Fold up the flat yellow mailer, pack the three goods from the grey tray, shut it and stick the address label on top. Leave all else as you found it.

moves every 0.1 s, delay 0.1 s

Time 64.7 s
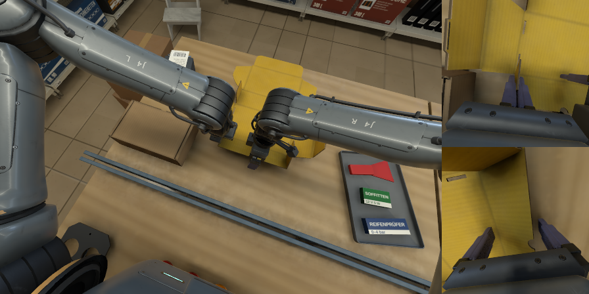C568 R531649302499600497467497406093e583546262 L502638320509596526594500466006e433533309

L503501507482499506500
L503502506483499506500
L502503507483499507500
L502504507483499507500e530508499
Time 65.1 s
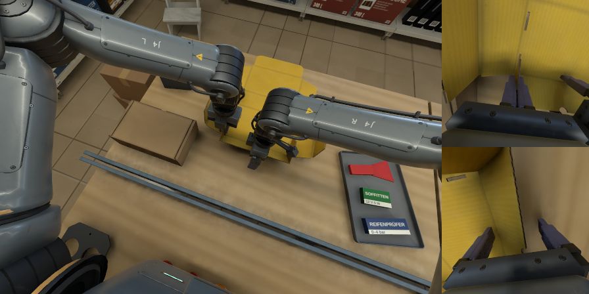C568 R531649302499600497467497406093e583546262 L503638323500600498594500467006e438536310

L502505506483499507500
L502506506483500507500
R501509498496499501460 L502506505484500506500
R501503499496499501460 L501505503491499504500
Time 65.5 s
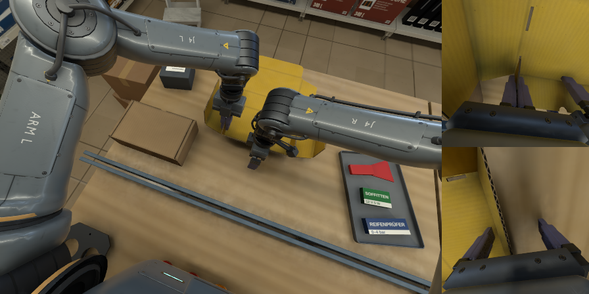C568 R531649302499600497467497406093e583546262 L504639326490595471594500466006e453540309

R502498502496499501460
R504497510499499500500
R507499518504500499500
R507501519505500499460
